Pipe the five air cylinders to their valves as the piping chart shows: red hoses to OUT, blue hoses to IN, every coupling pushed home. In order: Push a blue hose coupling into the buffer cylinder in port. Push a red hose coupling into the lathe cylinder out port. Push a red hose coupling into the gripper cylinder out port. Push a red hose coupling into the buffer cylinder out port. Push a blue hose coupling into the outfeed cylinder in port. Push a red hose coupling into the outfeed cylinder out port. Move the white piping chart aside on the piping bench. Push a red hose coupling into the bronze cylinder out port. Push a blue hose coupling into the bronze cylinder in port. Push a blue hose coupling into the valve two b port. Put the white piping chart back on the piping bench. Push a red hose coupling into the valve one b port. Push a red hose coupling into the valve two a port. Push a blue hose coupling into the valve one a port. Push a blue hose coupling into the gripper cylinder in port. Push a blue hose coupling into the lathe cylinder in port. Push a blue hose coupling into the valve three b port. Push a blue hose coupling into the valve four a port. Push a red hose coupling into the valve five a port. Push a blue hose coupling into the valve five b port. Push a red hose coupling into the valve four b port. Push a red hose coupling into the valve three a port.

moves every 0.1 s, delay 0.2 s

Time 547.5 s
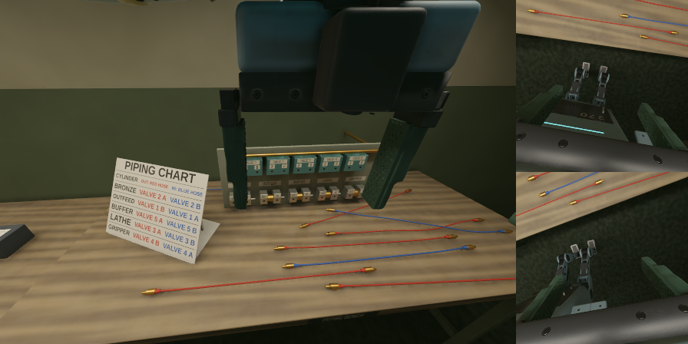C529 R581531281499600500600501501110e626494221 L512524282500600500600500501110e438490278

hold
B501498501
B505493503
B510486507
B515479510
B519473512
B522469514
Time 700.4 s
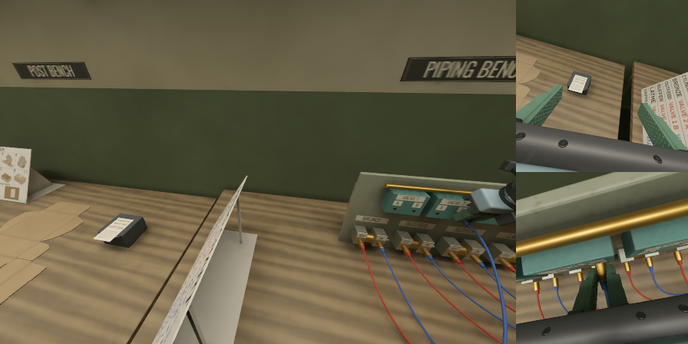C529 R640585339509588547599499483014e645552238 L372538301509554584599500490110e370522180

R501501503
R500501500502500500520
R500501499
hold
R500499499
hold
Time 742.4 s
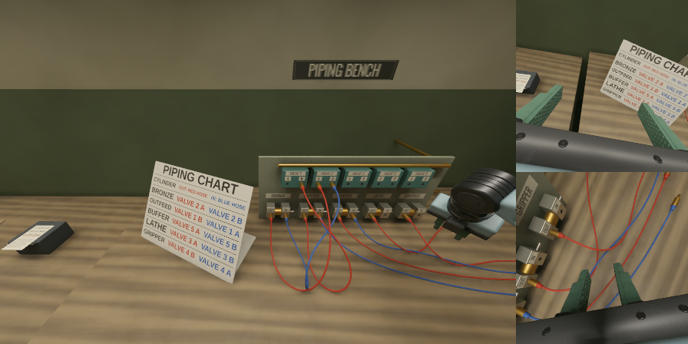C529 R643599337543587526551501414034e642553248 L372538301509554584599500490110e370522180

R549515479500517500500
R549515479500517500500
R549514479500517500500
R549514479500516500500e501499496
R549515479500516500500e500499498
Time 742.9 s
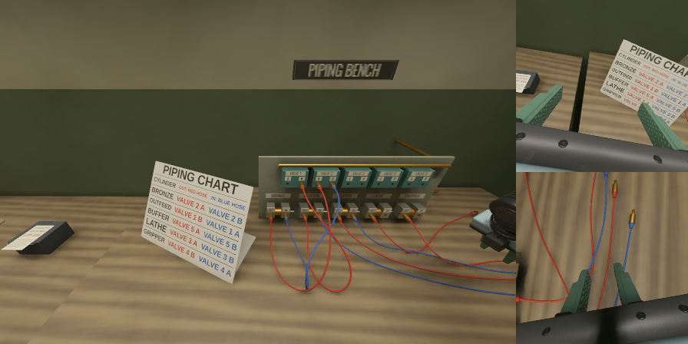C529 R671608326548587511521501402034e644554242 L372538301509554584599500490110e370522180

R548515479500517499500e499502503
R546518480500517499500
R538523484500513500500
R528529488500510500500
R515530493
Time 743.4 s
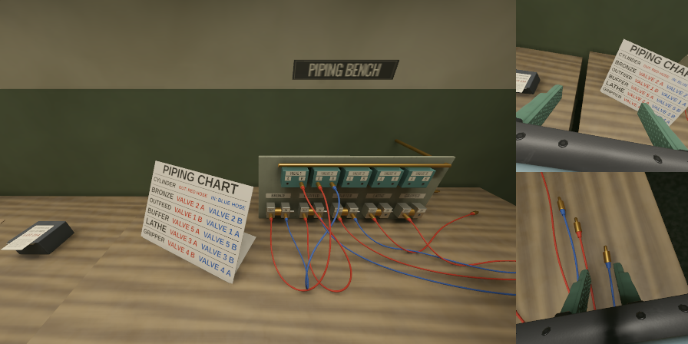C529 R696617315549587496491501400034e643556245 L372538301509554584599500490110e370522179

R504525498
R500514500
hold
hold
hold
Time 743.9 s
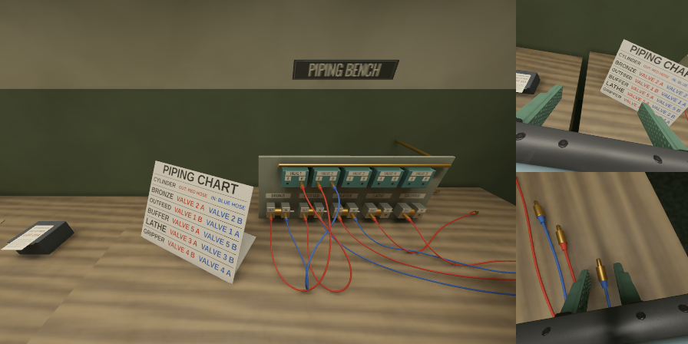C529 R700628313549587494486501401034e642560248 L372538301509554584599500490110e370522179

R499508503500498500496
R498515505499496500500
R498517503
R499514501
R500509500
R500505500
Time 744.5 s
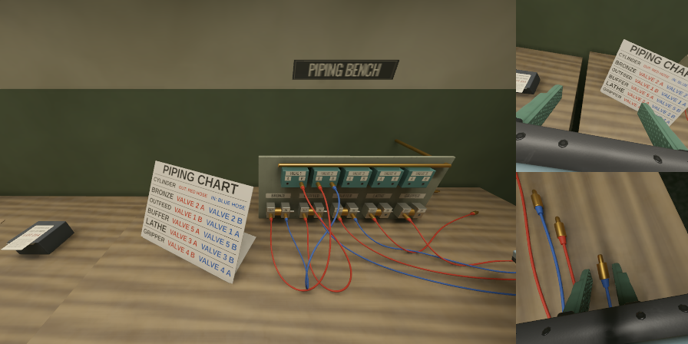C529 R699634314550587495490500400030e640563250 L372538301509554584599500490110e370522179

R500502500
hold
R500500500500499500470
hold
hold
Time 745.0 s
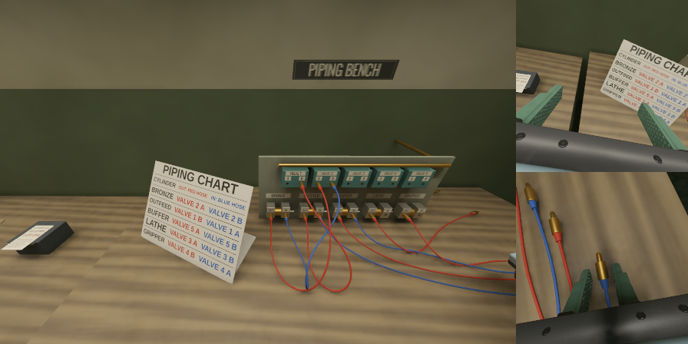C529 R699636314550587495491500400029e640563251 L372538301509554584599500490110e370522179

hold
hold
hold
R500489500
R498476501
R489466503500497500500
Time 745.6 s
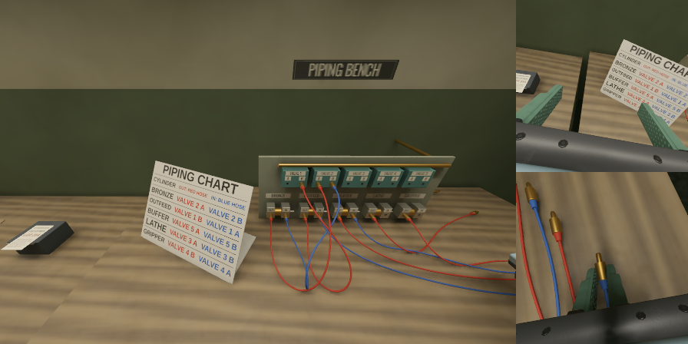C529 R699634314550587495491500400015e640563250 L372538301509554584599500490110e370522179

R477462505500494500500
R465468508500490500500
R456477511500488500500
R451483512500487500500
R450484512499486500500
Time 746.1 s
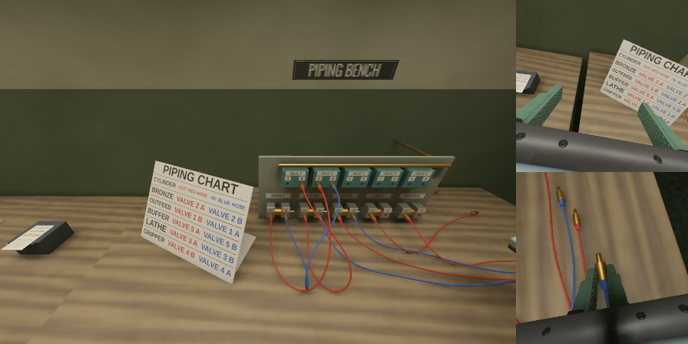C529 R685617318550586503505501400015e644556241 L372538301509554584599500490110e370522180

R450484512499486501500e501493497
R450485512500486501500
R449485512500486501500
R449485512499486500500
R450484512500486500500
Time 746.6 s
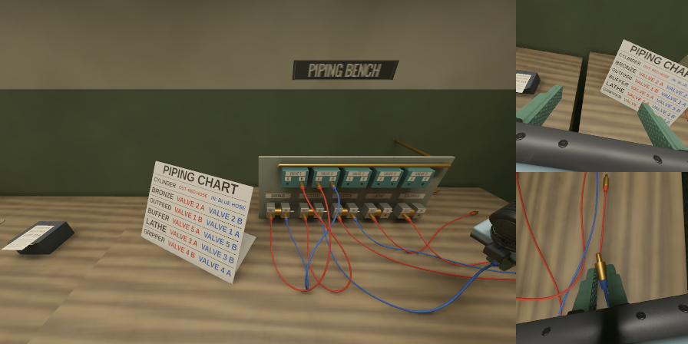C529 R657608324548587516531500405015e645553239 L372538301509554584599500490110e370522180

R450485512500486501500
R450485512500486501500
R449485512499486500500e495497518
R449486512499486500500
R449486512500486500500
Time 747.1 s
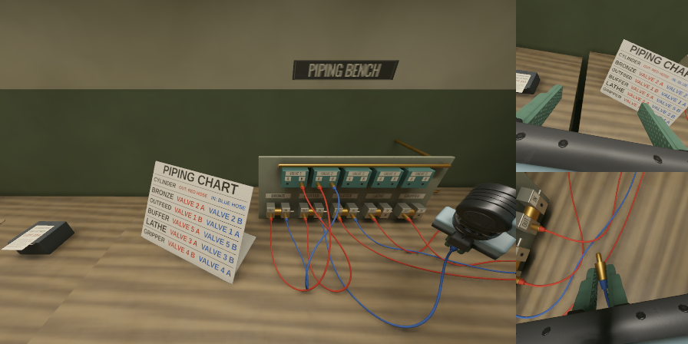C529 R629600330542587527555500417015e643553246 L372538301509554584599500490110e370522180

R449487512500486501500
R449488512500486501500
R448488512500486500500
R448489512500486500500e484496529
R448489513500485500500e482495529
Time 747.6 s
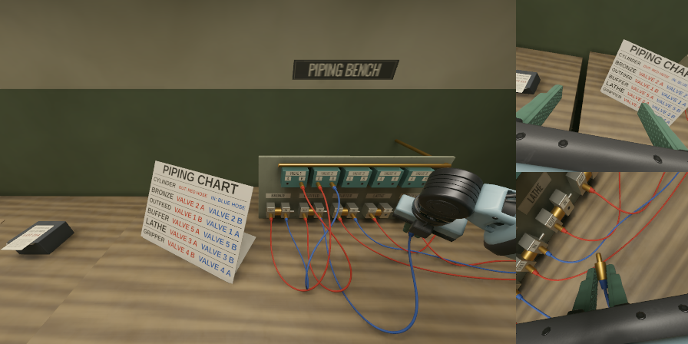C529 R601592336533587537575500434015e637553260 L372538301508554584599500490110e370522179

R448489513500485501500e480496529
R448490512500486501500e478497529
R448491512500486500500e476497529
R448491512500486500500e474496528
R448491512500486500500
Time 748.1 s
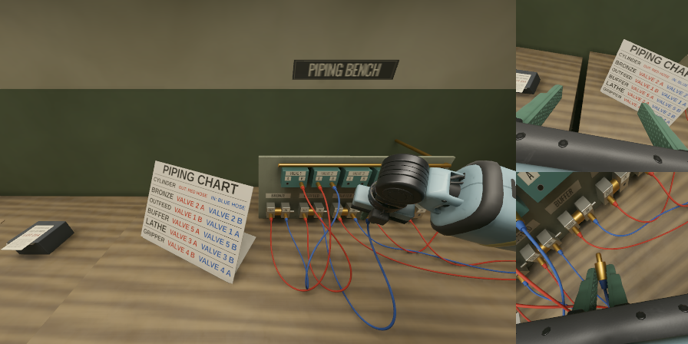C529 R572586343522587545590500457015e625551277 L372538301508554584599500490110e370522179

R448490512500486501500
R447491512500486501500
R447490512500485500500
R448491513501485500500e467493520
R453495520501487501500e467493518
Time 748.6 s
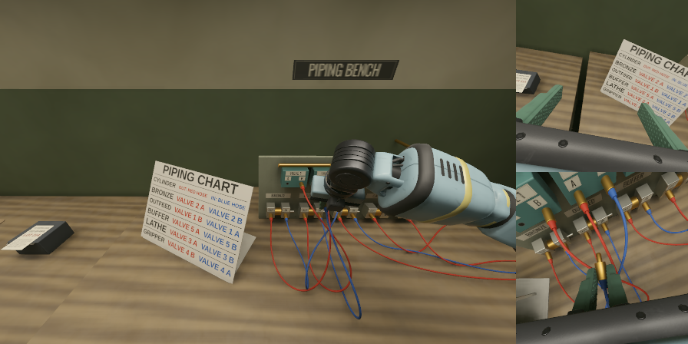C529 R544581349509587548599499483015e608549291 L372538301508554584599500490110e370522179

R460500528500489501500
R474508535500493501500
R489512539
R499514533500499500500
R502511524
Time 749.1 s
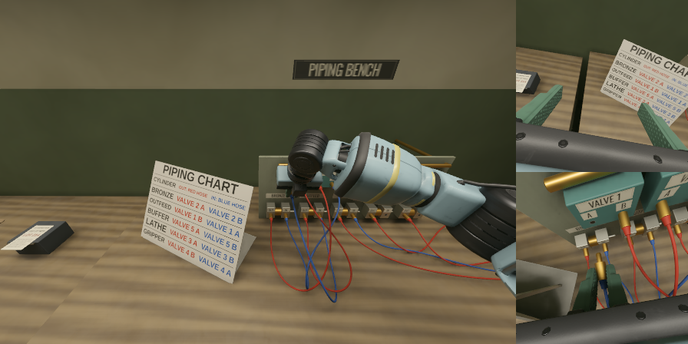C529 R526583365500587549600500499015e591549299 L372538301508554584599500490110e370522179

R502506513
hold
hold
hold
hold
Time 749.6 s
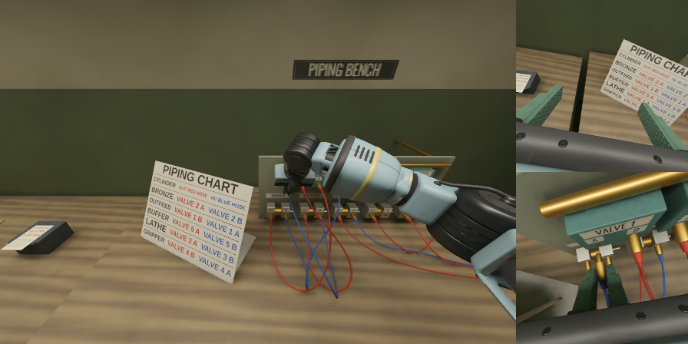C529 R526585372500587549600500500015e588550300 L372538301509554584599500490110e370522179

R501499502
R502498504
R502497505
R501498505
R500499505
R500500506
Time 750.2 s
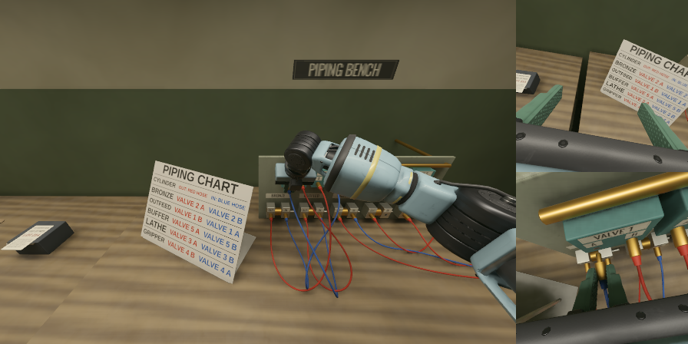C529 R527585374500587549600500500015e587550300 L372538301509554584599500490110e370522179

R500500506
R500500506
R501501507
R501501508
R501501509
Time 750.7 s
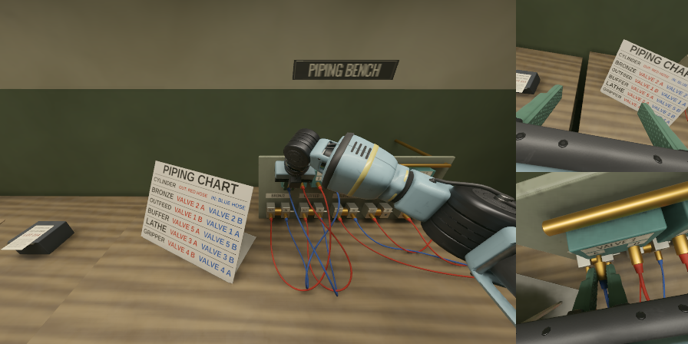C529 R527584376500587549600500500015e585550301 L372538301509554584599500490110e370522180

R501501508
R501501510
R501502512
R501502513
R501502513
